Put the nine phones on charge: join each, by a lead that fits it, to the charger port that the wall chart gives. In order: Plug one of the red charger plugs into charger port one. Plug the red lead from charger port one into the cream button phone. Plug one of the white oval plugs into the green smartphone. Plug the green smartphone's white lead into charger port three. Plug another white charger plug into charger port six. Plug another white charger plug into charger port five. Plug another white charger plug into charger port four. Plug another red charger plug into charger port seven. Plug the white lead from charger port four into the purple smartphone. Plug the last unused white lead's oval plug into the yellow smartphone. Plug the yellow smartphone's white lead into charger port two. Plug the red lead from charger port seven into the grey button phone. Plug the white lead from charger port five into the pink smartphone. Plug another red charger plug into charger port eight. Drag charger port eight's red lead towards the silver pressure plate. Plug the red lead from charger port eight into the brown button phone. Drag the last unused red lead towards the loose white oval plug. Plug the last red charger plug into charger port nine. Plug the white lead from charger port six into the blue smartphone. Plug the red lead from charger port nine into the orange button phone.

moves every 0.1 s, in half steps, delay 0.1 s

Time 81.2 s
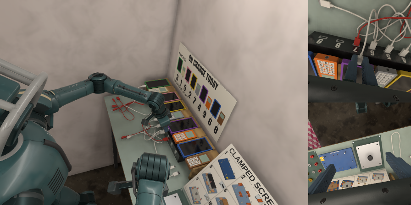C542 R509651305500600500466500594110e498608232 L533692415531594511465501594011e448647441

hold
hold
L508500503500500497500
L501500501501500499512
L500500500
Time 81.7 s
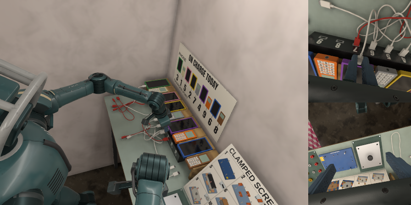C542 R509651305500600500466500594110e498608232 L533692415531595510466501594011e448647441

hold
hold
hold
L499496499
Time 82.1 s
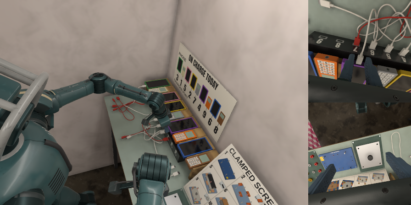C542 R510651305500600500466500594110e498608232 L533692415531594511466500594023e448647441

L496488496
L492472483
L492462466499498501500
L502468439500498500500e526482481
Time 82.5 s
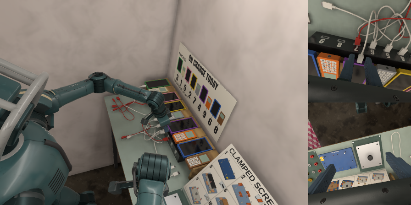C542 R510651305500600500466500594110e498608232 L532689413532594511465501594023e448646441

L516484415500496500500e546484461
L523500406500496500500
L526516406501496499500
L527532413
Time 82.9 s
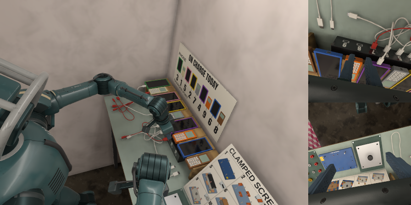C542 R510651305500600500466500594110e498608232 L534685396531594512463501593023e456643434

L527546418500498500500
L521562432500496500500
L514570451
L508558473500498497500
